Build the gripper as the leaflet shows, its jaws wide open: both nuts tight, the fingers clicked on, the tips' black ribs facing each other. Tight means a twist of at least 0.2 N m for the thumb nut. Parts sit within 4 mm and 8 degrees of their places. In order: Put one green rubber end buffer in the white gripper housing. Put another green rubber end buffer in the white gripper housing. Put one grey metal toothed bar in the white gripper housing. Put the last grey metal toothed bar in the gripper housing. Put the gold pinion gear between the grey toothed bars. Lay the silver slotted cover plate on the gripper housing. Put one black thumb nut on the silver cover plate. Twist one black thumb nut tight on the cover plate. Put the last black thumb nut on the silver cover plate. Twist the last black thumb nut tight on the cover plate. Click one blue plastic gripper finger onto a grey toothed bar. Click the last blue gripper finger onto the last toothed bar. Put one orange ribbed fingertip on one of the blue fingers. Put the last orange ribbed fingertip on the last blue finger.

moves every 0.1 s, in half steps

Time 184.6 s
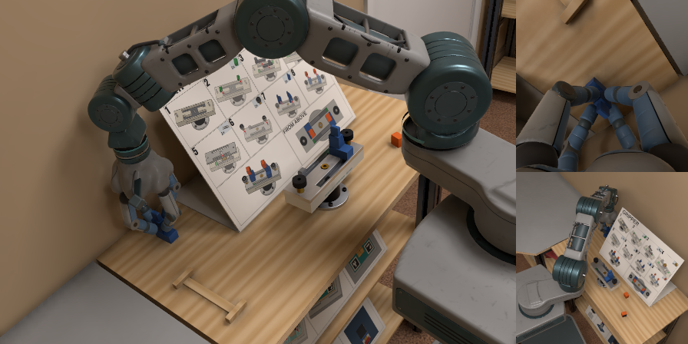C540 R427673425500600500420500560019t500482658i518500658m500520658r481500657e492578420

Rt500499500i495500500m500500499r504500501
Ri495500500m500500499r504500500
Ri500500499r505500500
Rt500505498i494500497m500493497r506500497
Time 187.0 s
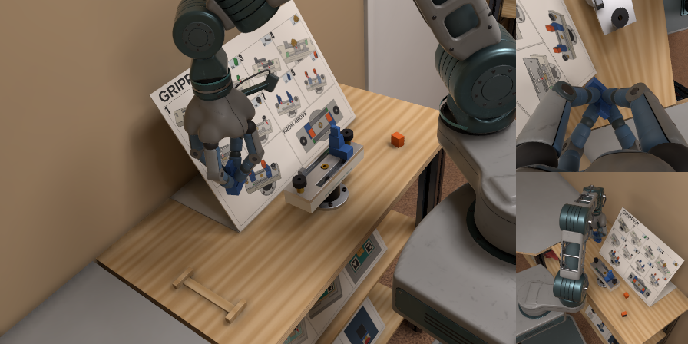C540 R469642419499600500479500402016t500483657i514500657m500518657r485500657e534552420

R591478524501412498500
R593488531501412498500
R593498539501412498500
R590512544499414498500
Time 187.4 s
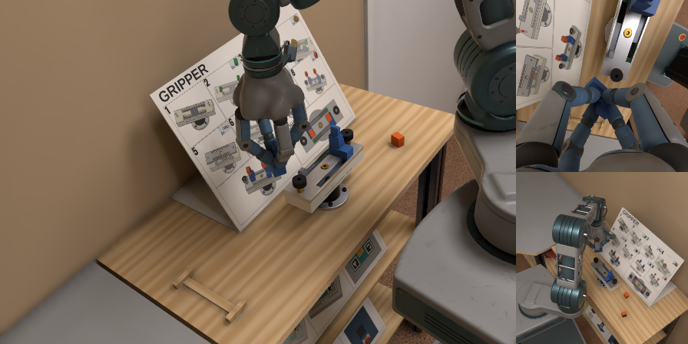C540 R488641426499600500541500409016t500484657i514500657m500518657r485500657e553547422

R581526546496418499500
R558534538496432499500
R537534526498450499500
R515524512500474500500
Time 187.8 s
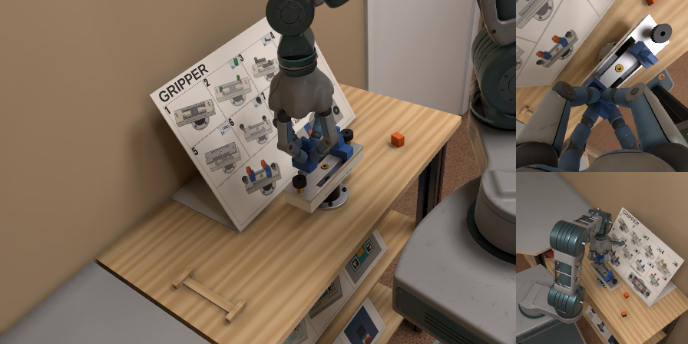C540 R500648433500600498576498435016t500484657i514500657m500518657r485500657e561546424

R505512505500492500500
R499504502t500516492i474500484m499474485r523500486
R500502500t500512494i479500488m499479488r518500489
hold
hold
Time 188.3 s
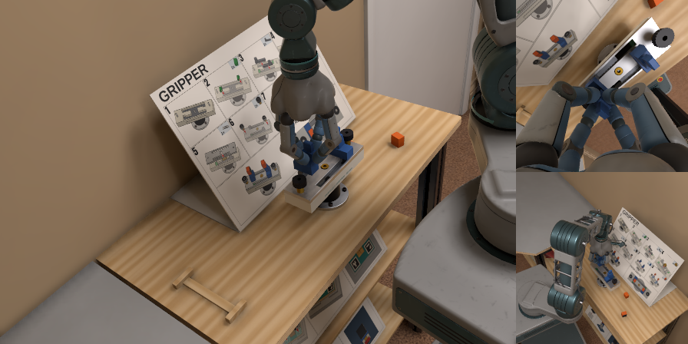C540 R500649433500600498577498436016t500483657i514500657m500518657r485500657e561546425

Rm499479488
R500502500
R499508502
R501512502
R500512500
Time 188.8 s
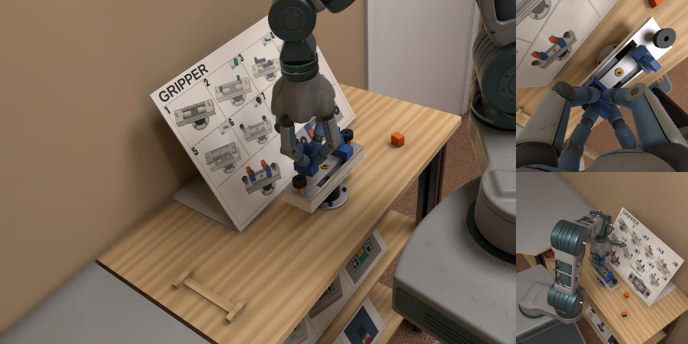C540 R500650433500600498577498436016t500483657i514500657m500518657r485500657e560546425

R500510500
hold
hold
hold
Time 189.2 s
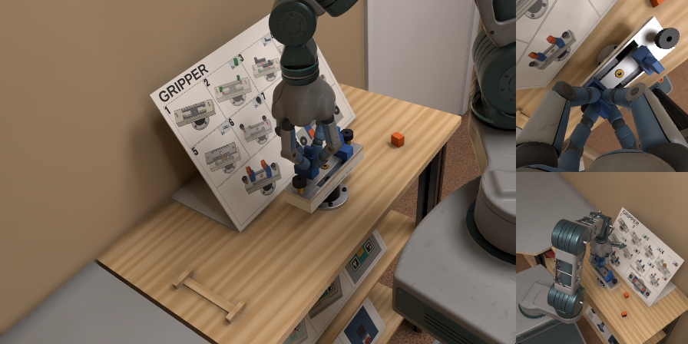C540 R500651433500600498577498436016t500483657i514500657m500518657r485500657e559547425

R500506500e502506501
R500514500e499506502
R500516500e495504503
R500514500e494502500
